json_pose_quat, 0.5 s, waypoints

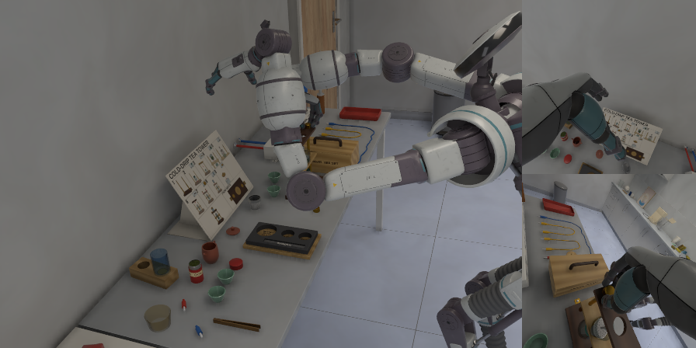R 856 49 275, 0 1 -100, -36 -93 -1, 18, tips 20 36 153, 34 73 154, 9 76 154. L 755 506 602, 54 -33 -77, -53 -85 0, 119, tips 21 14 152, 30 -130 154, 6 -130 154. Base. Camera -613 1602 1189, 67 -58 -47, -68 -72 -8
{"right": {"position": [0.856, 0.049, 0.275], "rotation": [0.003, -0.983, 0.182, 0.000], "gripper": 0.018, "thumb": [0.020, 0.036, 0.153], "index": [0.034, 0.073, 0.154], "middle": [0.009, 0.076, 0.154]}, "left": {"position": [0.755, 0.506, 0.602], "rotation": [0.092, 0.906, -0.257, 0.324], "gripper": 0.119, "thumb": [0.021, 0.014, 0.152], "index": [0.030, -0.130, 0.154], "middle": [0.006, -0.130, 0.154]}, "base": [0.000, 0.000, 0.000]}

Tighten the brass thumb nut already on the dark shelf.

{"right": {"position": [0.856, 0.050, 0.273], "rotation": [-0.001, -0.969, 0.245, 0.003], "gripper": 0.003, "thumb": [0.021, 0.048, 0.150], "index": [0.033, 0.069, 0.153], "middle": [0.008, 0.069, 0.152]}, "left": {"position": [0.755, 0.506, 0.603], "rotation": [0.093, 0.906, -0.257, 0.325], "thumb": [0.021, 0.013, 0.152]}}
